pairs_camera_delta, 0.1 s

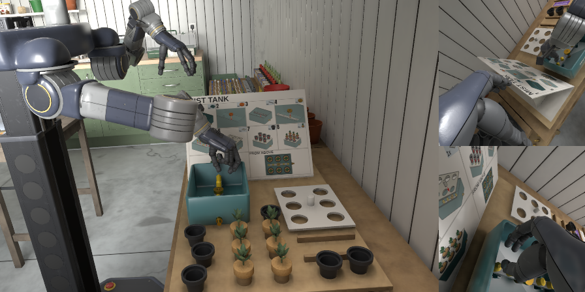R 17 69 1090, 6 93 36, 98 1 -19, 21, tips 15 29 124, 24 65 126, 6 65 125, -10 40 66, -22 39 59. L -154 -256 1221, 6 93 36, -91 -9 40, 96, tips 15 12 123, 21 -106 124, 4 -106 125, -13 -107 122, -28 -104 102. Base. Camera 560, -6 -93 -37

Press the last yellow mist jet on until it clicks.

R: position x=+0 y=+3 z=+1 rotation rx=+0.0 ry=-0.1 rz=+0.0 grip=+1 thumb thumb_x=+0 thumb_y=+0 thumb_z=+0 index index_x=+0 index_y=-1 index_z=+0 middle middle_x=+0 middle_y=+0 middle_z=+0 ring ring_x=+0 ring_y=+0 ring_z=+0 little little_x=+0 little_y=+0 little_z=+0 | L: position x=+0 y=+0 z=+0 rotation rx=+0.0 ry=+0.0 rz=+0.1 | base forward=+0 left=+0 turn_left=+0.0
